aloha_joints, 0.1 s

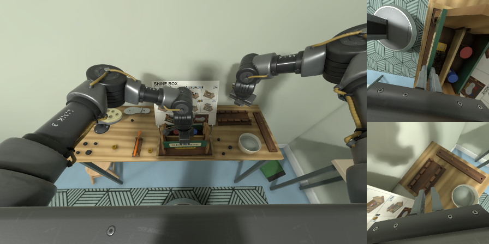R joints 102 25 -126 91 -67 -19 16, 637 -321 1044, 38 -32 -87, -64 -77 0, 16. L joints 84 -2 -109 90 -68 -5 91, 451 -13 946, -1 -5 -100, 100 0 -1, 7. Torso joints 870. Base. Camera 124 0 1562, 60 -1 -80, -1 -100 0
[1.467, -0.028, -1.909, 1.571, -1.187, -0.096, 1.597, 0.06, 1.773, 0.437, -2.199, 1.584, -1.166, -0.327, 0.277, 0.15, 0.870, 0.000, 0.000, 0.000]

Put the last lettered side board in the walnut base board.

[1.449, -0.082, -1.939, 1.499, -1.207, -0.087, 1.587, 0.00, 1.773, 0.437, -2.199, 1.584, -1.166, -0.327, 0.277, 0.15, 0.870, 0.000, 0.000, 0.000]
